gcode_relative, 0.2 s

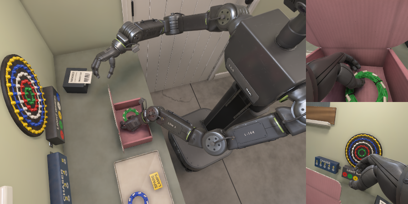R 596 -257 316, 42 52 -75, 90 -13 41, 30, tips 13 18 105, 18 61 105, 3 60 105, -10 61 102, -23 63 92. L 562 -153 20, 19 -54 -82, -94 -34 0, 29, tips 13 -19 105, 20 -60 106, 5 -61 105, -8 -34 55, -18 -33 50. Base. Camera 637 214 1005, -23 -37 -90, -91 42 5

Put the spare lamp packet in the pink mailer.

T1 G91 G1 X0.0 Y0.0 Z0.0 A0.0 B0.0 C0.0 S30.3
T2 G91 G1 X-0.3 Y0.8 Z26.4 A0.0 B0.0 C0.0 S29.4
